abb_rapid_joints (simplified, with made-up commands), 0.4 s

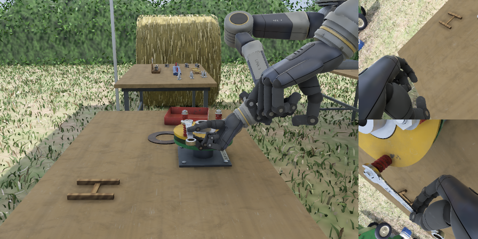R joints 3 84 -129 94 19 -75 -63, 547 -16 143, 99 10 7, 8 -13 -99, 0, tips 15 36 125, 20 52 123, 6 50 121, -10 37 59, -21 38 55. L joints 93 102 -89 115 92 -49 15, 428 340 273, 0 -1 -100, -99 17 0, 17, tips 17 -24 106, 17 -69 108, 7 -44 74, -10 -40 66, -21 -39 59. Torso joints 644. Base. Camera 603 805 424, -3 -96 -28, -100 3 -1
T_ROB_R: MoveAbsJ [3.3,83.6,-129.2,94.1,18.7,-75.1,-62.8], v10, fine, tool0;
T_ROB_R: g_MoveTo 0.0;
T_ROB_R: Set_thumb [14.7,36.1,125.2];
T_ROB_R: Set_index [20.0,52.0,123.0];
T_ROB_R: Set_middle [5.8,50.2,120.5];
T_ROB_R: Set_ring [-9.6,37.4,58.9];
T_ROB_R: Set_little [-21.0,37.7,54.7];
T_ROB_L: MoveAbsJ [93.0,102.3,-89.2,115.0,92.4,-49.1,15.5], v10, fine, tool0;
T_ROB_L: g_MoveTo 17.1;
T_ROB_L: Set_thumb [17.2,-24.3,106.0];
T_ROB_L: Set_index [17.0,-69.1,107.7];
T_ROB_L: Set_middle [6.5,-43.7,74.2];
T_ROB_L: Set_ring [-9.8,-39.8,66.0];
T_ROB_L: Set_little [-21.0,-38.7,59.3];
Set_torso [643.8];
Set_base [0.0,0.0,0.0];

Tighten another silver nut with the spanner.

T_ROB_R: MoveAbsJ [-3.5,80.2,-122.8,79.9,28.1,-81.4,-64.6], v150, fine, tool0;
T_ROB_R: g_MoveTo 0.5;
T_ROB_R: Set_thumb [15.8,53.9,119.0];
T_ROB_R: Set_index [19.9,41.1,117.5];
T_ROB_R: Set_middle [4.8,39.1,113.2];
T_ROB_R: Set_ring [-9.4,37.6,58.8];
T_ROB_R: Set_little [-20.5,37.8,54.7];
T_ROB_L: MoveAbsJ [92.7,102.3,-89.3,114.8,92.3,-49.1,15.6], v10, fine, tool0;
T_ROB_L: Set_thumb [17.3,-24.4,106.0];
T_ROB_L: Set_index [16.9,-69.0,107.7];
T_ROB_L: Set_middle [6.5,-43.7,74.3];
T_ROB_L: Set_little [-20.7,-38.6,59.2];
